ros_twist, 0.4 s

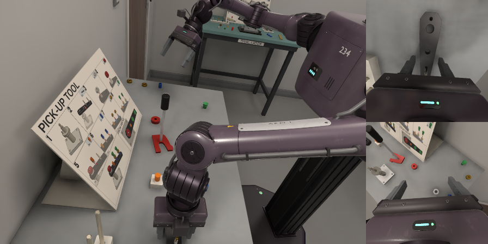R 570 -283 208, 48 39 -79, 63 -78 0, 110. L 594 331 29, -1 0 -100, -100 4 1, 59. Base. Camera 684 591 584, -18 -77 -62, -98 11 14

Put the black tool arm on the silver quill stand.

right_twist: {linear: {x: 0.000, y: 0.000, z: 0.000}, angular: {x: 0.00, y: 0.00, z: 0.00}}
right_gripper: {position: 0.110}
left_twist: {linear: {x: 0.000, y: -0.001, z: -0.037}, angular: {x: 0.00, y: 0.00, z: 0.00}}
left_gripper: {position: 0.059}
cmd_vel: {linear: {x: 0.000, y: 0.000}, angular: {z: 0.000}}
